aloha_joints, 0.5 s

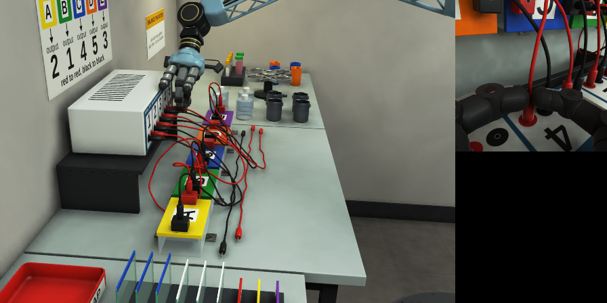R joints 23 74 52 65 -12 63 -103, 866 177 146, -18 61 -77, -31 71 63, 3, tips 0 -14 157, 30 122 159, 0 12 159, -30 124 158. Torso joints 579. Base. Camera 214 1235 550, 39 -83 -39, -90 -44 2
[0.408, 1.288, 0.901, 1.134, -0.215, 1.108, -1.803, 0.02, 0.000, -0.014, 0.157, 0.030, 0.122, 0.159, 0.000, 0.012, 0.159, -0.030, 0.124, 0.158, 0.579, 0.000, 0.000, 0.000]

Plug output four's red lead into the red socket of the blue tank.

[0.414, 1.283, 0.903, 1.146, -0.215, 1.097, -1.804, 0.10, 0.000, -0.020, 0.158, 0.030, 0.125, 0.157, 0.000, 0.019, 0.161, -0.030, 0.125, 0.156, 0.579, 0.000, 0.000, 0.000]
